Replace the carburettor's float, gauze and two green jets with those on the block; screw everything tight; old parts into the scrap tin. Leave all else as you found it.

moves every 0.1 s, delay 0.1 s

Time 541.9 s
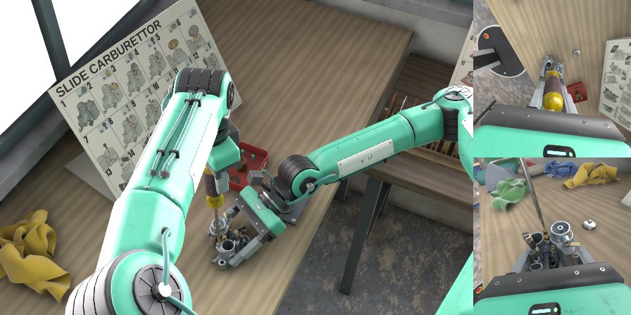C550 R492760409426547451445501583075e619724470 L493702409506600504443500582031e476635315

hold
L500499498500500500500
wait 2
L500499499
L500500500
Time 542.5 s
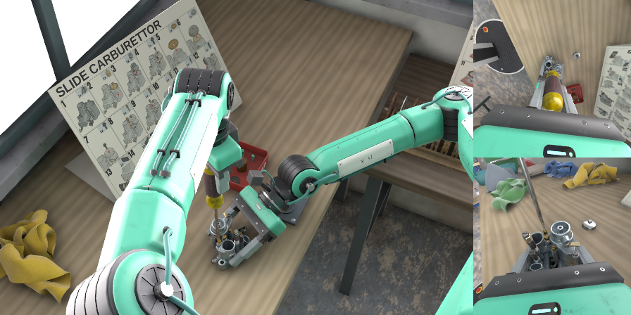C550 R492760409427547451445501583075e619724470 L493702408506600504442500582031e476635315

hold
L501500499
L502500497
hold
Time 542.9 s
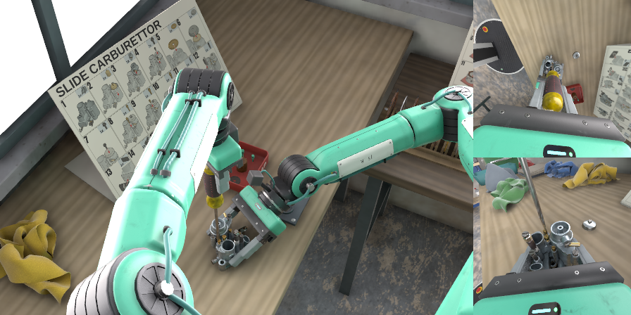C550 R492760409427547451445501583075e619724470 L493703409505600504442500582031e476635315

L503499497
L503500497
L501501498
L499501499
